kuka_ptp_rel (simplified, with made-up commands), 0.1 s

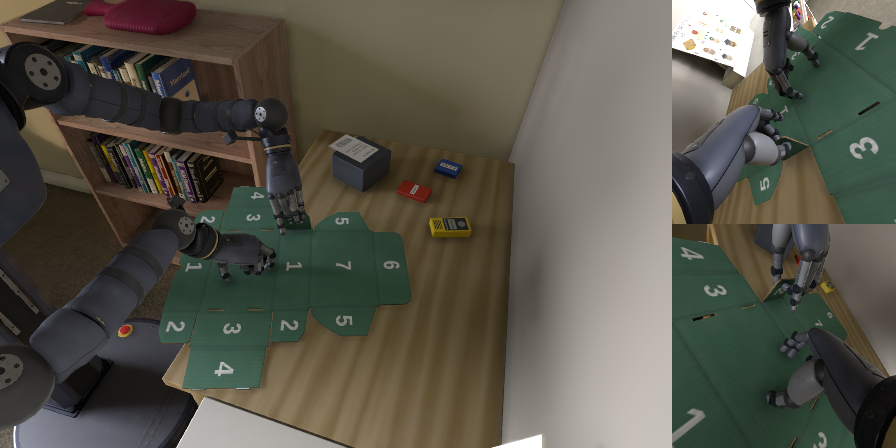R joints 67 3 -95 89 37 -60 56, 466 168 797, -1 2 -100, 74 67 1, 67, tips 15 6 124, 24 88 125, 6 87 125, -10 40 66, -21 39 60. L joints 17 48 -8 98 79 -79 -61, 504 322 837, 16 3 -99, -32 95 -2, 22, tips 14 -47 122, 21 -107 124, 4 -60 121, -13 -81 122, -27 -90 109. Torso joints 661. Base. Camera 802 -321 1505, -19 68 -71, 97 26 -1

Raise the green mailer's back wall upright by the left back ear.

R: PTP_REL {A1 0.08, A2 0.25, A3 0.06, A4 0.03, A5 0.18, A6 0.14, A7 -0.22}
R: GRIP(66.6)
R: SET_middle({middle_x 0.5, middle_y 1.6, middle_z 0.4})
L: PTP_REL {A1 1.44, A2 -0.43, A3 -0.90, A4 -1.37, A5 0.46, A6 -0.84, A7 -1.64}
L: GRIP(7.0)
